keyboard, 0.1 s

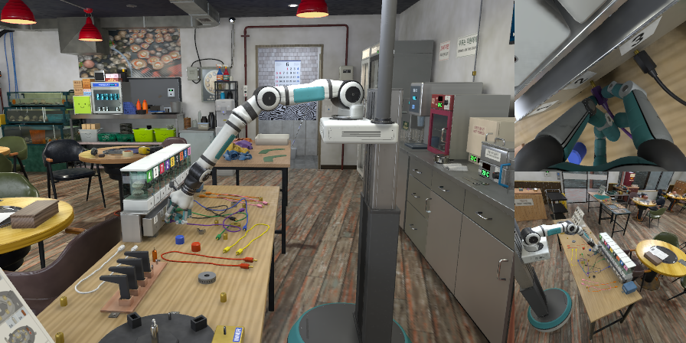R -375 548 1609, -54 84 6, 84 54 -8, 39, tips 0 28 99, 14 -2 144, 16 22 108, -16 22 109, -13 -2 143. Base. Camera 1418, 0 21 98, 100 1 0

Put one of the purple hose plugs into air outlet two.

> a1 x1
